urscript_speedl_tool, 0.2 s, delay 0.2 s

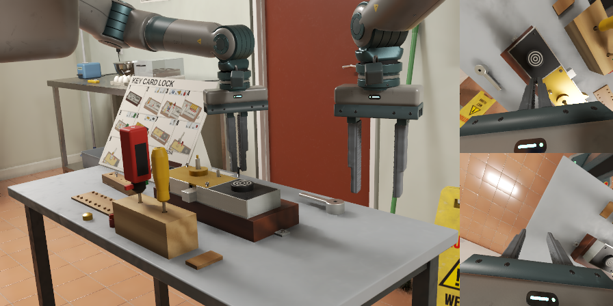R 228 273 831, 0 100 0, -88 0 47, 56. L 4 299 1102, 0 100 0, -98 0 -21, 8. Base. Camera 417, -1 24 97, 100 5 0

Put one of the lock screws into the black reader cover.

speedl(in_tool([0.000, 0.000, 0.000, 0.00, 0.00, 0.00]), a=5) # right
rq_move(143) # right
speedl(in_tool([0.000, -0.001, 0.023, 0.00, 0.00, 0.00]), a=5) # left
rq_move(255) # left
set_base([0.000, 0.000, 0.00])
